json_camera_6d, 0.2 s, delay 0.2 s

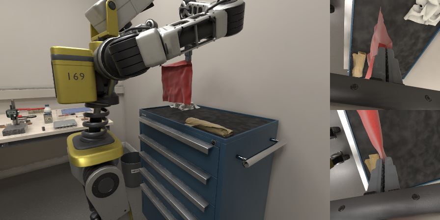R 114 -250 765, 6 89 45, 80 -31 51, 3. L -22 -286 939, 26 95 19, 76 -32 56, 2. Base. Camera 614, 0 -98 -20
{"right": {"position": [0.114, -0.250, 0.765], "rotation": [-0.599, -0.333, 0.729, 0.799, -0.313, 0.513], "gripper": 0.003}, "left": {"position": [-0.022, -0.286, 0.939], "rotation": [-0.594, 0.008, 0.804, 0.759, -0.323, 0.565], "gripper": 0.002}, "base": [0.000, 0.000, 0.000]}

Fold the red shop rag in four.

{"right": {"position": [0.114, -0.250, 0.766], "rotation": [-0.599, -0.331, 0.730, 0.799, -0.312, 0.514], "gripper": 0.005}, "left": {"position": [-0.022, -0.286, 0.940], "rotation": [-0.594, 0.009, 0.804, 0.760, -0.322, 0.565], "gripper": 0.004}, "base": [0.000, 0.000, 0.000]}
